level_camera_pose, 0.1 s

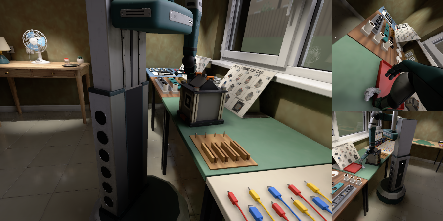R 187 297 1127, 19 98 -4, 24 0 97, 62, tips 15 8 124, 24 85 125, 7 85 125. Base. Camera 1095, 2 36 93, 100 -5 0
R547574532519598496524500597062t500500500i500500500m500500500 B500500500

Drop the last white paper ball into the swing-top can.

R547580529527596496515500599061t500503500i500499500m500499500
